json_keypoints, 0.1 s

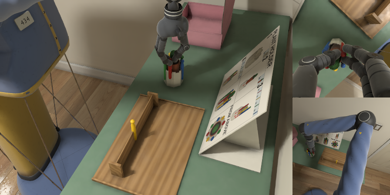R 621 98 142, -2 0 -100, -87 -49 2, 1, tips 0 -12 176, 15 12 178, -15 11 178. Camera 790 -773 806, -22 68 -70, 97 26 -5
{"arm": {"points": [623.0, 98.8, 261.6, 629.6, 103.3, 141.4, 611.4, 93.2, 141.9], "thumb": [0.0, -12.2, 176.5], "index": [15.2, 11.6, 177.7], "middle": [-15.2, 10.6, 178.1]}}

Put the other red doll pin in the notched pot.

{"arm": {"points": [623.0, 98.4, 261.8, 633.5, 105.1, 141.6, 607.8, 90.8, 142.1], "thumb": [0.0, -17.3, 176.5], "index": [15.2, 16.7, 177.7], "middle": [-15.2, 16.2, 178.1]}}
